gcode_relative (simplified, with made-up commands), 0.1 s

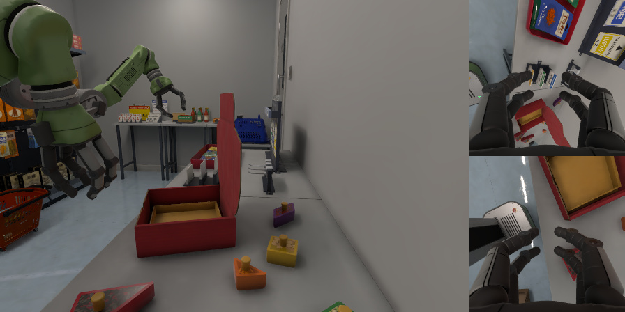R 385 -112 925, 9 22 -97, 92 -38 0, 23, tips 18 -20 147, 18 20 146, -18 20 146, -18 -20 146. L 524 504 1028, 49 -19 -85, 87 3 50, 46, tips 18 31 146, 18 -31 146, -18 -31 146, -18 31 146. Base. Camera 567 -591 1083, 18 96 -23, 98 -18 1

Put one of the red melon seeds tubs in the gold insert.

T1 G91 G1 X-0.1 Y-0.4 Z0.0 A0.0 B0.0 C0.0 S23.7
T2 G91 G1 X0.2 Y-0.6 Z0.2
M100 (base) 11.2 -23.9 -0.2
